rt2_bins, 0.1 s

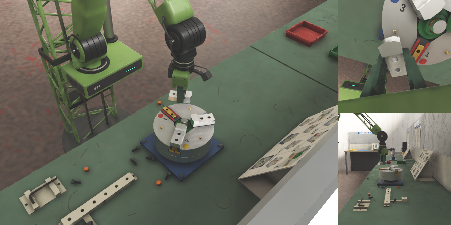R 678 -28 147, 1 0 -100, 55 -84 0, 32. Base. Camera 1163 -585 838, -48 50 -72, 70 71 2

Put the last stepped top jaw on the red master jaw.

0 130 118 125 128 128 99 255 128 128 128
